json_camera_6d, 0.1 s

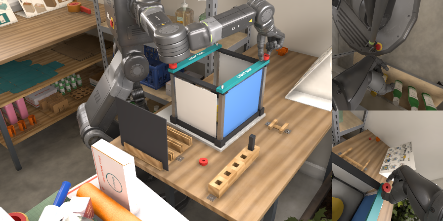R 360 -201 1269, 4 83 55, 69 -42 59, 19, tips 15 23 124, 15 71 125, 7 43 71, -10 40 62, -21 38 56. L -158 31 2193, -7 16 98, -33 -93 13, 27, tips 15 -17 124, 15 -76 126, 7 -44 74, -10 -40 66, -21 -39 59. Base. Camera 1629, -5 -83 -56
{"right": {"position": [0.360, -0.201, 1.269], "rotation": [-0.727, -0.355, 0.587, 0.685, -0.423, 0.593], "gripper": 0.019, "thumb": [0.015, 0.023, 0.124], "index": [0.015, 0.071, 0.125], "middle": [0.007, 0.043, 0.071], "ring": [-0.010, 0.040, 0.062], "little": [-0.021, 0.038, 0.056]}, "left": {"position": [-0.158, 0.031, 2.193], "rotation": [-0.940, 0.319, -0.119, -0.333, -0.934, 0.127], "gripper": 0.027, "thumb": [0.015, -0.017, 0.124], "index": [0.015, -0.076, 0.126], "middle": [0.007, -0.044, 0.074], "ring": [-0.010, -0.040, 0.066], "little": [-0.021, -0.039, 0.059]}, "base": [0.000, 0.000, 0.000]}

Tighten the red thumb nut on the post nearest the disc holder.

{"right": {"position": [0.360, -0.201, 1.270], "rotation": [-0.966, -0.109, 0.233, 0.254, -0.546, 0.798], "gripper": 0.019, "thumb": [0.015, 0.023, 0.124], "index": [0.015, 0.071, 0.125], "middle": [0.007, 0.043, 0.072], "ring": [-0.010, 0.040, 0.064], "little": [-0.021, 0.039, 0.058]}, "left": {"position": [-0.159, 0.031, 2.193], "rotation": [-0.940, 0.319, -0.119, -0.333, -0.934, 0.127], "gripper": 0.027, "thumb": [0.015, -0.017, 0.124], "index": [0.015, -0.075, 0.126], "middle": [0.007, -0.044, 0.074], "ring": [-0.010, -0.040, 0.065], "little": [-0.021, -0.039, 0.059]}, "base": [0.000, 0.000, 0.000]}
